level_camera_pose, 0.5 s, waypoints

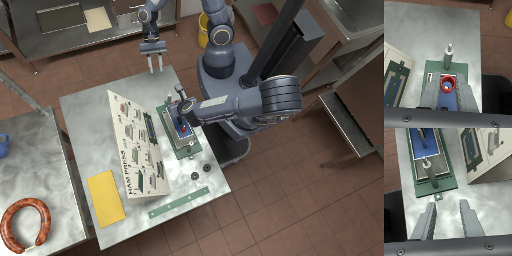R -71 916 635, 15 77 -63, -97 0 -24, 32. L 22 909 469, -26 77 58, 92 0 40, 20. Base. Camera 1102, 9 93 36, 100 -10 0
R482729409515577437403500476032 L506727367474577558592500540020 B500500500

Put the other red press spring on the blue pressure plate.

L506736367474577558591500540016
